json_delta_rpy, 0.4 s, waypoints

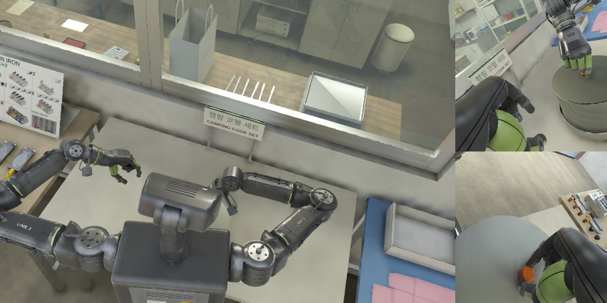R 289 -46 190, 0 1 -100, -26 96 1, 9, tips 16 30 124, 16 64 125, 7 45 62, -10 42 56, -22 41 51. L 358 194 292, -11 -35 -93, -48 84 -26, 21, tips 15 -22 124, 15 -71 125, 6 -44 74, -10 -40 66, -21 -39 59. Base. Camera -393 -66 1441, 62 -4 -78, 5 -99 9

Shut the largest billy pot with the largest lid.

{"right": {"position": {"x": 0.3, "y": 0.3, "z": -5.4}, "grip": 0.00, "thumb": {"thumb_x": 0.0, "thumb_y": 3.0, "thumb_z": -0.5}, "index": {"index_x": 0.0, "index_y": -3.5, "index_z": -1.0}, "middle": {"middle_x": 0.0, "middle_y": 0.0, "middle_z": -0.1}, "ring": {"ring_x": -0.1, "ring_y": 0.2, "ring_z": -0.3}, "little": {"little_x": 0.7, "little_y": -0.9, "little_z": 0.7}}, "left": {"rotation": {"roll": 0.1, "pitch": 0.0, "yaw": 0.0}, "thumb": {"thumb_x": 0.1, "thumb_y": 0.0, "thumb_z": 0.0}, "index": {"index_x": -0.1, "index_y": -0.1, "index_z": 0.1}, "middle": {"middle_x": -0.1, "middle_y": 0.6, "middle_z": -0.8}, "ring": {"ring_x": 0.0, "ring_y": -0.1, "ring_z": -0.1}, "little": {"little_x": 0.3, "little_y": 0.0, "little_z": 0.0}}, "base": {"forward": 0.0, "left": -0.1, "turn_left": 0.0}}
